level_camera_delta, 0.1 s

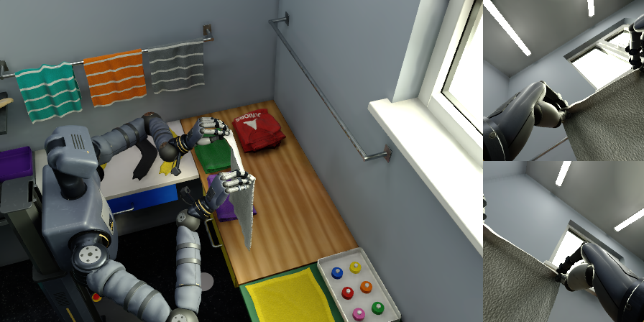R 3 1107 985, 91 3 40, 3 -100 2, 0, tips 16 36 125, 21 49 125, 9 51 126, -13 47 122, -28 49 109. L -60 1107 1177, 100 3 8, -4 99 11, 0, tips 15 -41 125, 21 -53 126, 3 -48 126, -12 -47 122, -28 -49 109. Base. Camera 2397, 0 73 69, 100 1 0

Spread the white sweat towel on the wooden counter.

R500500500t505542476i497477488m496487493r500500500l500501500 L500500500t506459476i498524488m502513492r500500500l500500500 B500500500
